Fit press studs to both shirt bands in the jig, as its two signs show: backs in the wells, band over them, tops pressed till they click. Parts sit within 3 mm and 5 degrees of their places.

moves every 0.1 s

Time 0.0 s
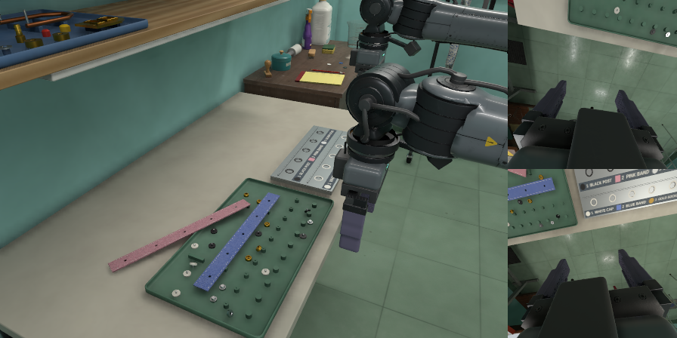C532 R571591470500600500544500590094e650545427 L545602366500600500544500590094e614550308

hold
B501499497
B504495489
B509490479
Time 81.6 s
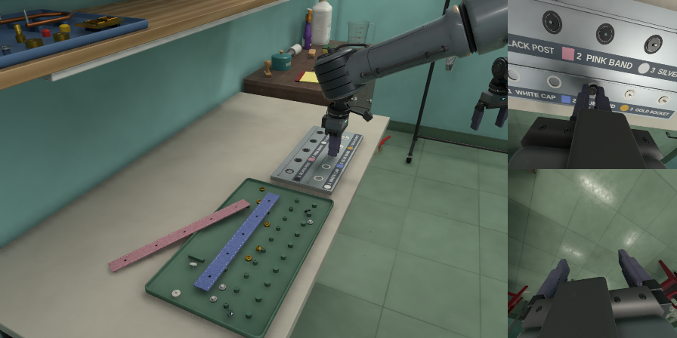C532 R713653565500600500597500524094e730607477 L567655520500600500544500590016e550567452

L502506501
L502506501
L501504500500499500510
L500502500500499500506
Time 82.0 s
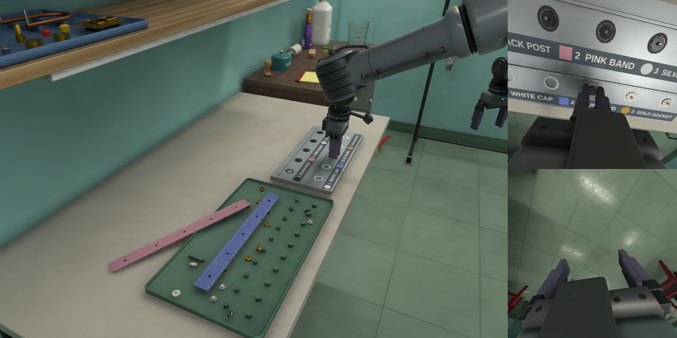C532 R713653565500600500597500524094e730607477 L568657520500600500543500590016e551568453

hold
hold
hold
hold
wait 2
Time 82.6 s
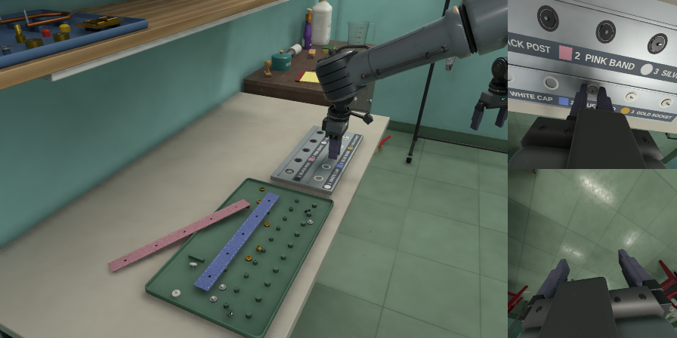C532 R713653565500600500597500524094e730607477 L568657521500600500543500590022e551568453

L499491499
L496483496500501500500e491487497
L486486484500505500500e483482486
L476494469499509500500e478484472
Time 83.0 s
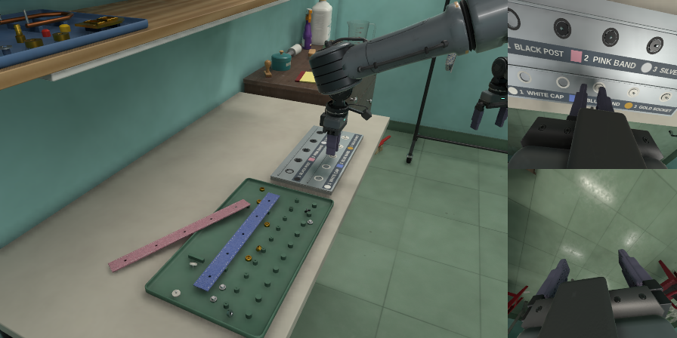C532 R713652566500600500597500524094e730607477 L564652516500600500548500588022e547564450

L470499459499512499500
L467500457500513499500
L466500458500512500500
L467500458500512500500
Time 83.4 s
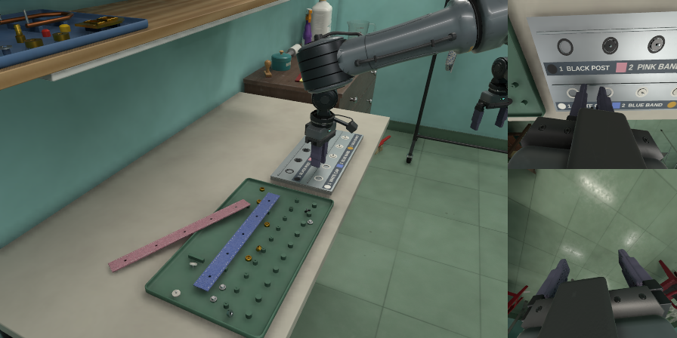C532 R713653565500600500597500524094e730607477 L549652497500600500564500577022e538557432

L467500457500512500500
L467500457500512500500
L467500458500512500500
L467500458500512500500
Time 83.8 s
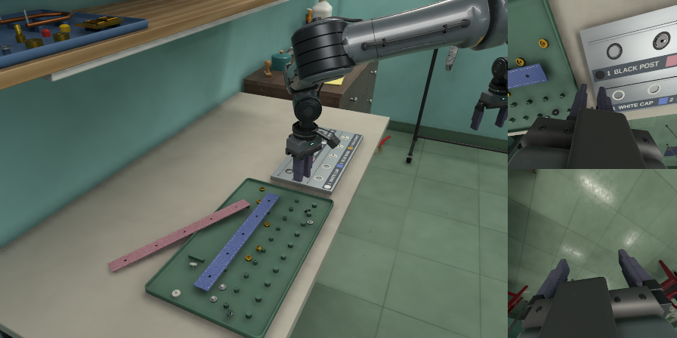C532 R713653565500600500597500524094e730607477 L535652477500600500577500564022e533546416

L467500458500513500500
L466500458500513500500
L466500457500512500500
L467500457500512500503
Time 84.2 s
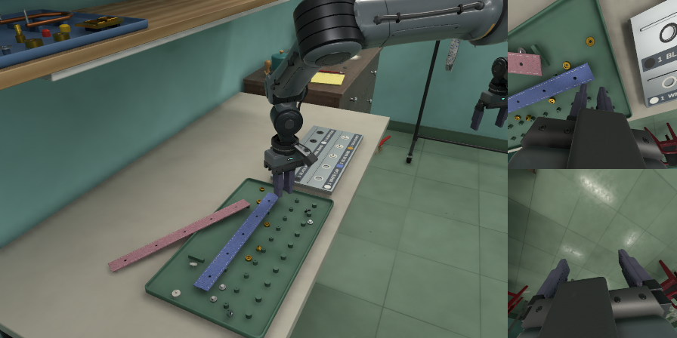C532 R713653565500600500597500524094e730607477 L521652458500600500588500548022e533535404

L467500457500512500500
L467500458500512500500
L467500458500512500500
L467500458500512500500
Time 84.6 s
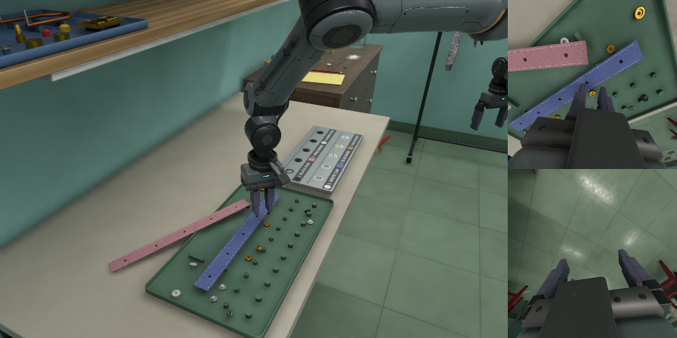C532 R713653565500600500597500524094e730607477 L506652439500600500595500530025e534526398

L467500457500512500500
L467500457500512500500
L467500458500512500500
L466499458500512500500
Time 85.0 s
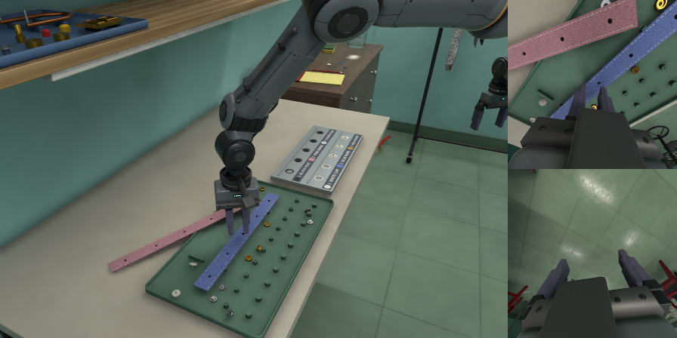C532 R713653565500600500597500524094e730607477 L492652419501600500599499512025e534523396

L466499458500513500500
L467500457500513501500
L468501457500512501500
L468501458500512500500
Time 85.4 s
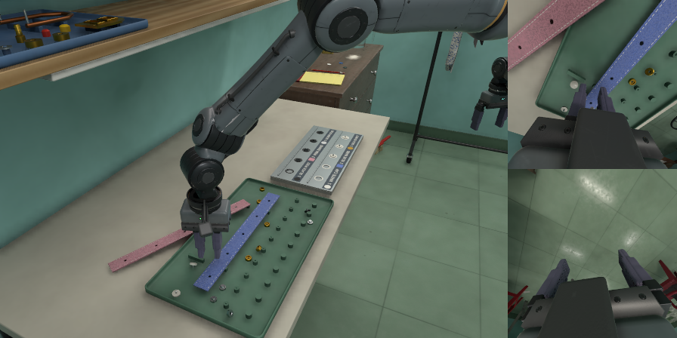C532 R713653565500600500597500524094e730607477 L478652400500600500600500492025e534526397

L468501459500511500500
L469502461500511501500
L475505469500510501500
L483507479500508500500
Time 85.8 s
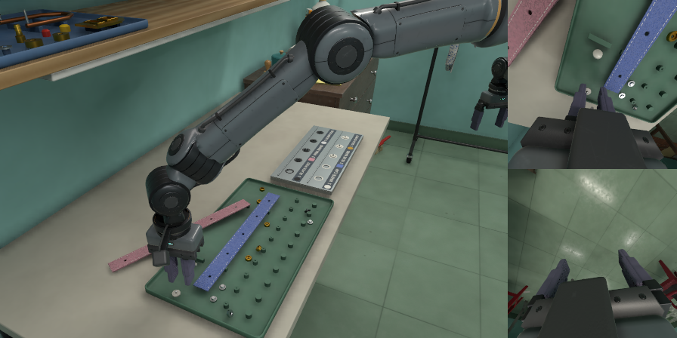C532 R713653565500600500597500524094e730607477 L466653384501600500597499476025e534539398

L490506488500505500500
L495503494500502501500
L497501497
hold
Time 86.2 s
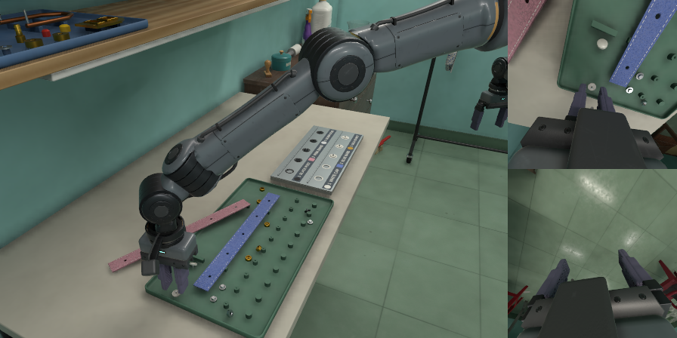C532 R713653565500600500597500524094e730607477 L464654381500600500596500473025e536546398

hold
hold
hold
L500504501
L500509502
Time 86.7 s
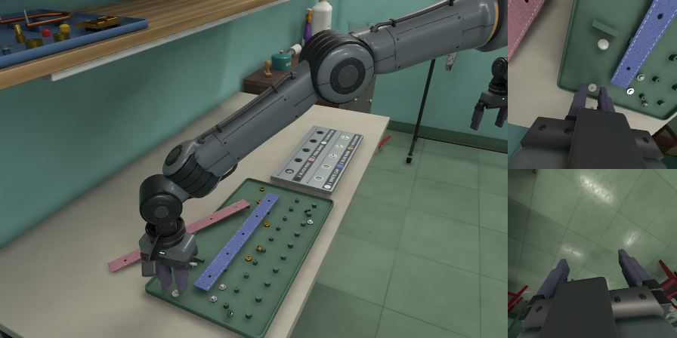C532 R712653565500600500597500524094e730607477 L464656382500600500596500473025e536547398

L501510501
L501509500
L499506500
L500504500
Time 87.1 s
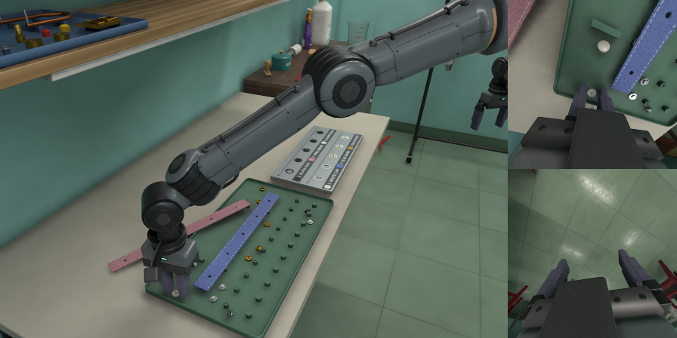C532 R713653565500600500597500524094e730607477 L464659382500600500596500473025e537553399

hold
L500501500
hold
L500500500500500500485
hold
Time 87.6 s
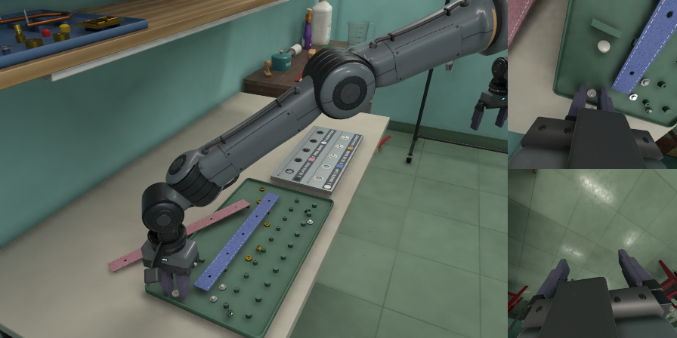C532 R713653565500600500597500524094e730607477 L464659382500600500596500473025e538554399

hold
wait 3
L500500500500500500493
hold
hold
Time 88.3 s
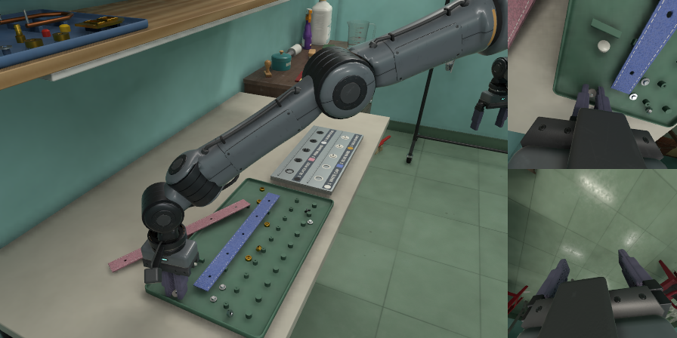C532 R713653565500600500597500524094e730607477 L464659382500600500596500473016e538554399

L500491500
L501483502
L506481511500497500500
L517486521500493500500
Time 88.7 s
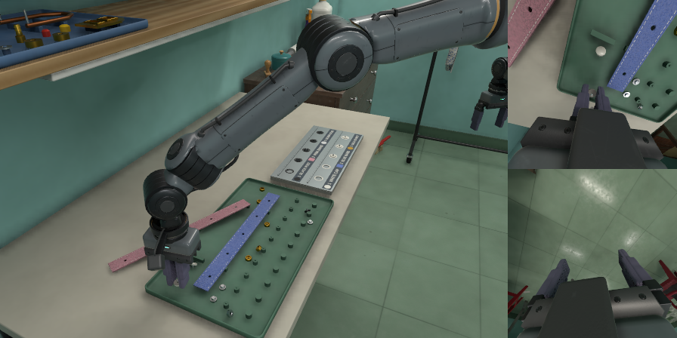C532 R712653565500600500597500524094e730607477 L466653385499600500597501476016e535542398

L527492531500489499500
L533498538500487499500
L534500541500487499500
L534500542500487499500e501484493
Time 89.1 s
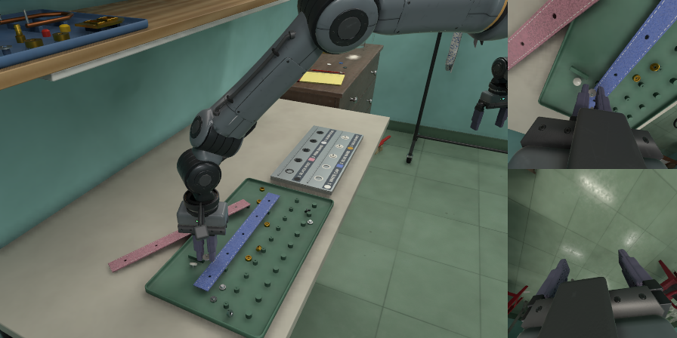C532 R713653565500600500597500524094e730607477 L480651402500600500600500496016e534527396

L534501542500486499500
L534501542500486500500
L534501541500487500500
L533500541500487499500
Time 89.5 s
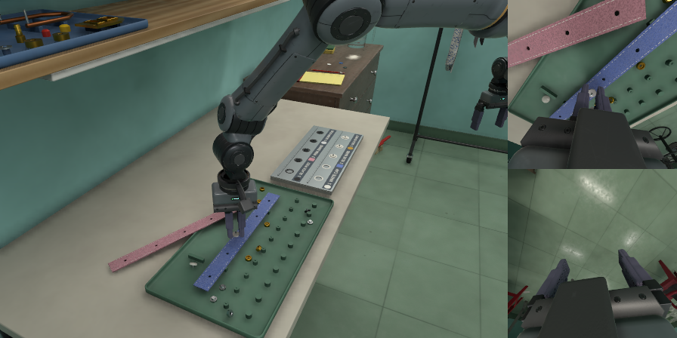C532 R713653565500600500597500524094e730607477 L494652421500600500599500517016e535523394

L533500541500486499500
L533500542500486500500
L533500542500487500500
L533500541500487500500
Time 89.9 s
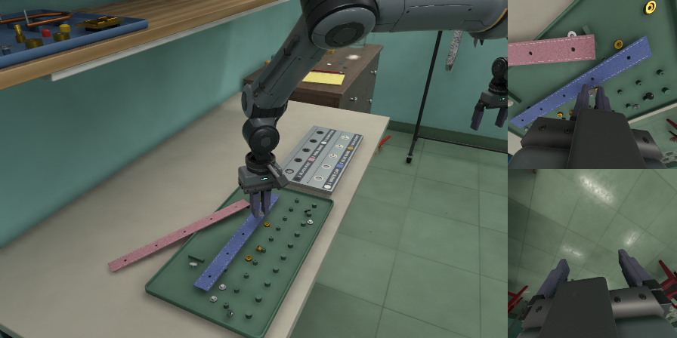C532 R713653565500600500597500524094e730607477 L509651440500600500593500537016e534525396

L533500541500486499500
L533501541500486499500
L533501541500487500500
L533500541500487500500
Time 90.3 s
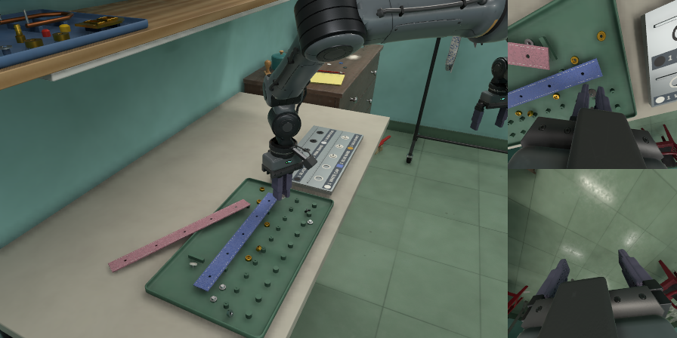C532 R713653565500600500597500524094e730607477 L523652459500600500583500555016e533532402

L534500541500486500500
L534500542500486500500
L534500541500486500500
L533500541500486500500
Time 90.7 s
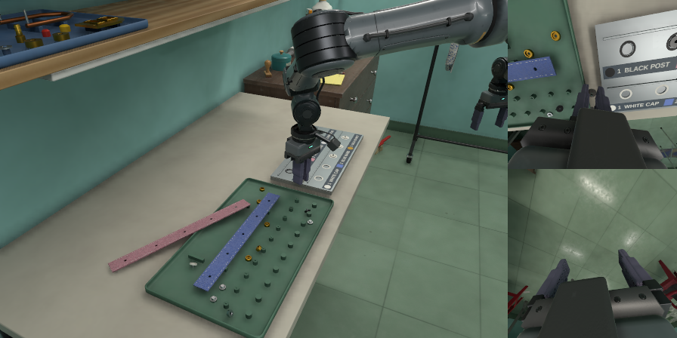C532 R713653565500600500597500524094e730607477 L537651477500600500569500572016e533543413

L533500541500487500500
L533500541500487500500
L532502540500487500500e510520537
L530503537500487500500
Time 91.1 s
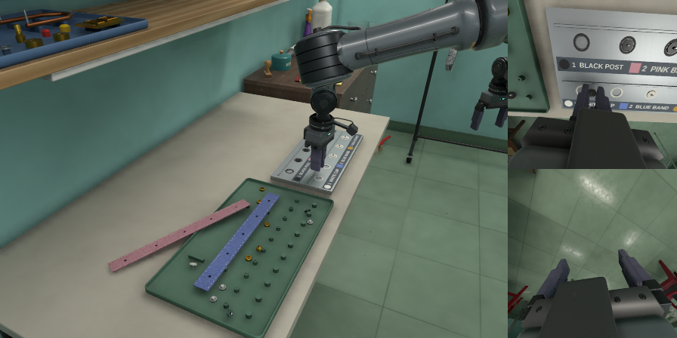C532 R713653565500600500597500524094e730607477 L551652496500600500553500585016e536553428

L523505529500489500500
L516507520500492500500
L509505511500496500500
L505503506500498500500
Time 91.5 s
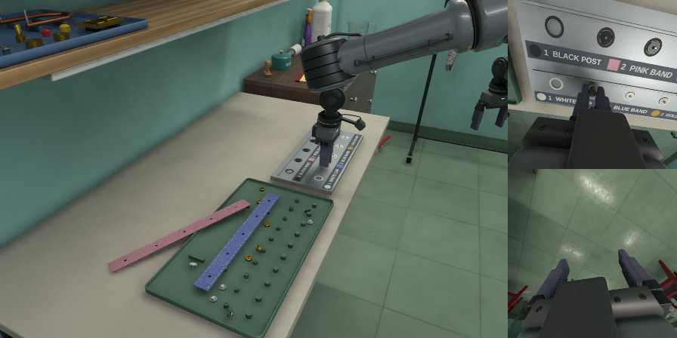C532 R713652565500600500597500524094e730607477 L558654504500600499544500590016e540558438

hold
hold
hold
L501503501
L502506502
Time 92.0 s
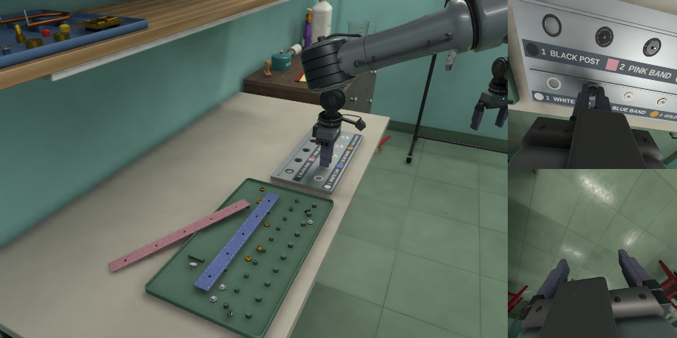C532 R713653565500600500597500524094e730607477 L558655504500600500544500590016e541559439

L501506501
L500504500500500500510
L500502500500500500506
L500501500
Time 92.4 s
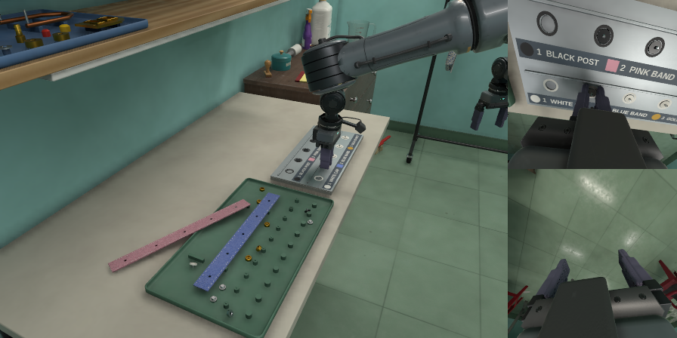C532 R713653565500600500597500524094e730607477 L558657505500600499544500590016e541560439

hold
hold
hold
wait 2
L500492500
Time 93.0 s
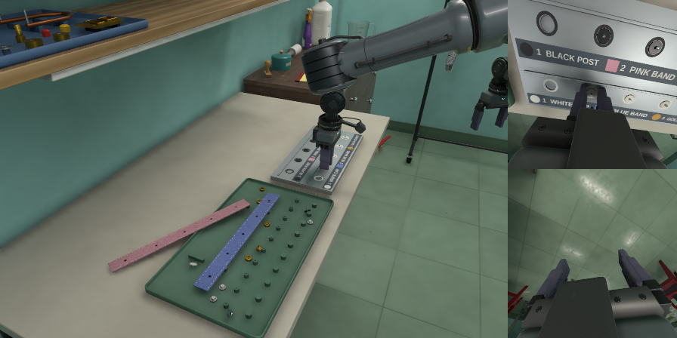C532 R713653565500600500597500524094e730607477 L558657504500600499544500590022e541560439

L499485497500501500500
L494486486499506499500
L489492473498511498500
L486497465498515498500
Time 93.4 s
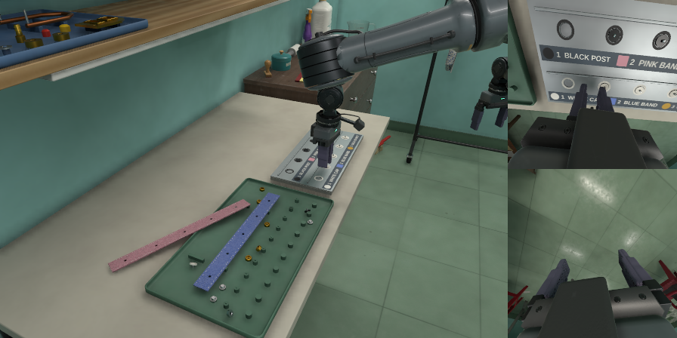C532 R713653565500600500597500524094e730607477 L555651496502600498554501584022e538556434

L485499463497516497500
L484500462497516497500
L484499463497516497500
L484499462497516497500
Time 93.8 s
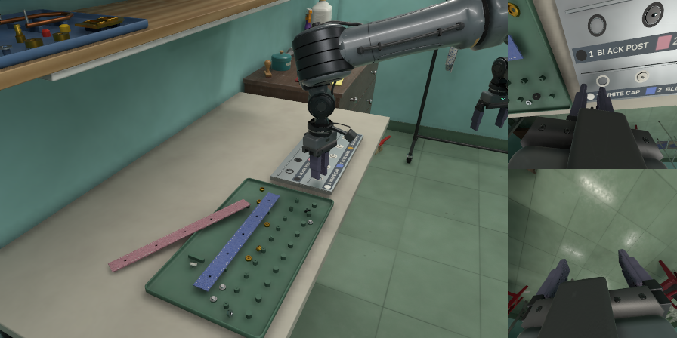C532 R713653565500600500597500524094e730607477 L549651480505600493573501568022e534549422

L485500462497517498500
L485500462497516498500
L485500463497516497500
L484501463497516497500
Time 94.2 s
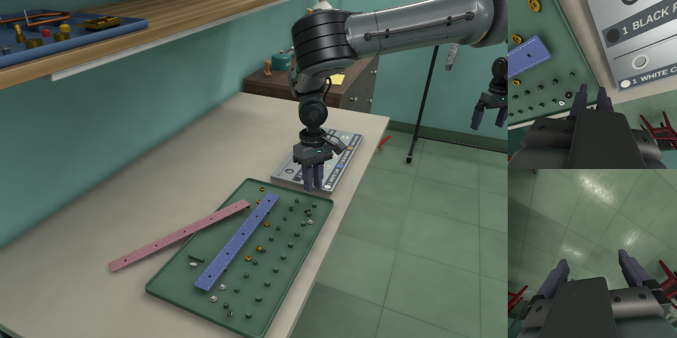C532 R713653565500600500597500524094e730607477 L542651463506599487588500547022e533542412

L485502465497514498500
L488504472498509499500
L492506480499505499500
L495505489
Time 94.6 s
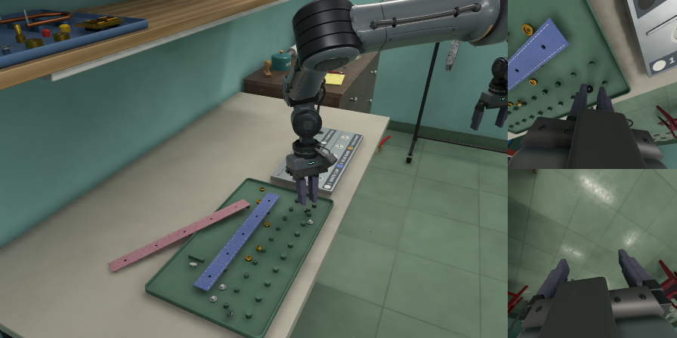C532 R713653565500600500597500524094e730607477 L538653451507598484593500536022e533538407

L497503494500501500500
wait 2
L500500500
hold
L500501500
